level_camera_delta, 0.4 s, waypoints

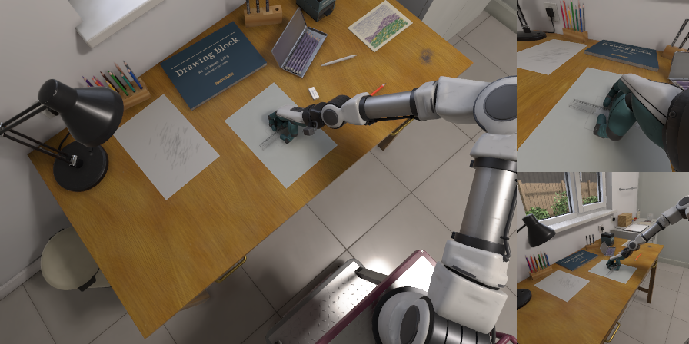R 8 983 428, -36 88 -30, -65 0 76, 11, tips 18 29 106, 17 64 108, 6 44 67, -10 41 59. Camera 981, -5 95 30, 100 5 0

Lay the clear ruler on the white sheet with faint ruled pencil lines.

R498500498500500500497t500502499i501498499m500499501r500500501
